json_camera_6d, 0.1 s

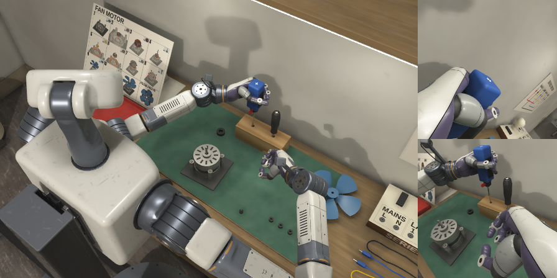R 159 88 1310, -66 27 70, 28 -77 57, 4, tips 17 33 106, 18 61 108, 6 43 74, -10 40 66, -22 39 59. L 191 -131 1382, 78 53 -34, -62 73 -27, 0, tips 18 -32 125, 18 -49 117, 4 -35 111, -10 -40 113, -27 -53 108. Base. Camera 2085, -2 -60 -80
{"right": {"position": [0.159, 0.088, 1.310], "rotation": [-0.697, -0.573, -0.431, 0.283, -0.773, 0.568], "gripper": 0.004, "thumb": [0.017, 0.033, 0.106], "index": [0.018, 0.061, 0.108], "middle": [0.006, 0.043, 0.074], "ring": [-0.010, 0.040, 0.066], "little": [-0.022, 0.039, 0.059]}, "left": {"position": [0.191, -0.131, 1.382], "rotation": [-0.105, -0.425, -0.899, -0.622, 0.733, -0.274], "gripper": 0.000, "thumb": [0.018, -0.032, 0.125], "index": [0.018, -0.049, 0.117], "middle": [0.004, -0.035, 0.111], "ring": [-0.010, -0.040, 0.113], "little": [-0.027, -0.053, 0.108]}, "base": [0.000, 0.000, 0.000]}

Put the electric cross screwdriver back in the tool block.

{"right": {"position": [0.158, 0.088, 1.310], "rotation": [-0.697, -0.573, -0.432, 0.283, -0.773, 0.568], "gripper": 0.005, "thumb": [0.017, 0.033, 0.106], "index": [0.018, 0.061, 0.107], "middle": [0.006, 0.043, 0.074], "ring": [-0.010, 0.040, 0.065], "little": [-0.021, 0.039, 0.059]}, "left": {"position": [0.191, -0.131, 1.381], "rotation": [-0.102, -0.422, -0.901, -0.623, 0.733, -0.273], "gripper": 0.000, "thumb": [0.017, -0.054, 0.119], "index": [0.020, -0.039, 0.113], "middle": [0.003, -0.027, 0.103], "ring": [-0.010, -0.034, 0.109], "little": [-0.023, -0.046, 0.105]}, "base": [0.000, 0.000, 0.000]}
